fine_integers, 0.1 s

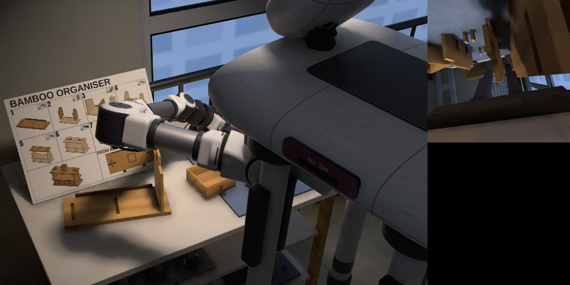R 664 -297 104, -16 -80 -58, 98 -20 0, 26. Base. Camera -370 738 1081, 60 -55 -58, -66 -75 3
66351,-29750,10418,18336,15003,-9458,2555,0,0,0

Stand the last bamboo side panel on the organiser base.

66239,-30203,10026,18336,15010,-9433,2555,1,-2,0
